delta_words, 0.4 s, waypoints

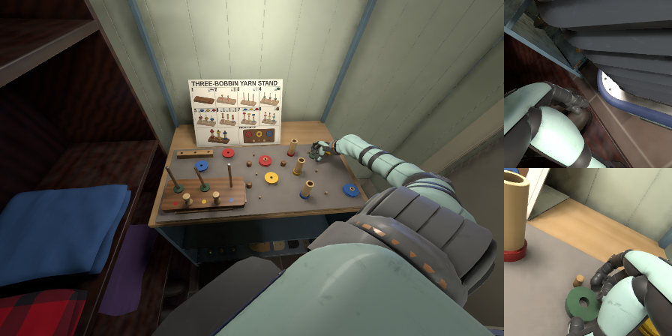R 313 599 575, -37 93 -1, -1 0 100, 28, tips 13 11 91, 13 67 92, 5 36 62. L -212 968 -208, 4 96 -28, 13 -28 -95, 81, tips 13 10 103, 18 -89 104, 3 -90 105. Base. Head -36 48. Camera 1435, 3 77 63, 100 -3 0

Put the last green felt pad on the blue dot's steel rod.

R right 1 down 7 near 1 cw 1 open 1t500500500i500500500m500500500 L right 0t500500500 B500500500
